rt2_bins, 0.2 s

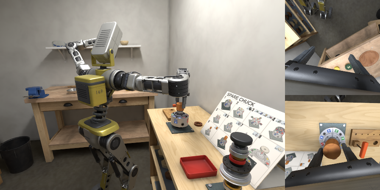R 312 -417 165, -1 1 -100, 51 86 0, 60. L 331 316 410, 0 0 -100, 0 100 0, 110. Base. Camera -552 -799 509, 74 60 -28, 62 -78 -3

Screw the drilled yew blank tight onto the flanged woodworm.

0 128 128 128 129 128 214 116 128 128 128 128 128 128 0 128 128 128
